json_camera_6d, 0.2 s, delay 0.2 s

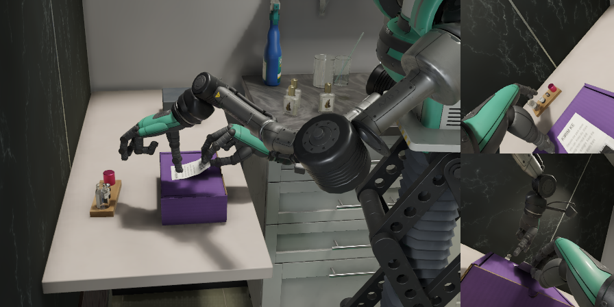R -49 13 1268, -86 50 10, -50 -79 -34, 0, tips 15 39 123, 24 50 125, 5 52 125, -11 43 56, -22 42 51. L -165 14 1225, -18 87 47, 96 26 -13, 96, tips 15 12 123, 23 -106 124, 6 -106 126, -10 -40 66, -21 -39 60. Base. Camera 660, 2 -90 -44
{"right": {"position": [-0.049, 0.013, 1.268], "rotation": [0.088, 0.350, -0.933, -0.499, -0.795, -0.345], "gripper": 0.000, "thumb": [0.015, 0.039, 0.123], "index": [0.024, 0.050, 0.125], "middle": [0.005, 0.052, 0.125], "ring": [-0.011, 0.043, 0.056], "little": [-0.022, 0.042, 0.051]}, "left": {"position": [-0.165, 0.014, 1.225], "rotation": [0.233, -0.423, 0.876, 0.957, 0.262, -0.128], "gripper": 0.096, "thumb": [0.015, 0.012, 0.123], "index": [0.023, -0.106, 0.124], "middle": [0.006, -0.106, 0.126], "ring": [-0.010, -0.040, 0.066], "little": [-0.021, -0.039, 0.060]}, "base": [0.000, 0.000, 0.000]}

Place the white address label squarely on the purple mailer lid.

{"right": {"position": [-0.049, 0.013, 1.269], "rotation": [0.087, 0.350, -0.933, -0.500, -0.794, -0.345], "gripper": 0.000, "thumb": [0.015, 0.046, 0.121], "index": [0.022, 0.046, 0.123], "middle": [0.006, 0.050, 0.123], "ring": [-0.010, 0.043, 0.056], "little": [-0.021, 0.042, 0.051]}, "left": {"position": [-0.166, 0.013, 1.231], "rotation": [0.232, -0.423, 0.876, 0.956, 0.263, -0.127], "gripper": 0.096, "thumb": [0.015, 0.011, 0.124], "index": [0.023, -0.106, 0.124], "middle": [0.006, -0.106, 0.126], "ring": [-0.010, -0.040, 0.066], "little": [-0.021, -0.039, 0.059]}, "base": [0.000, 0.000, 0.000]}
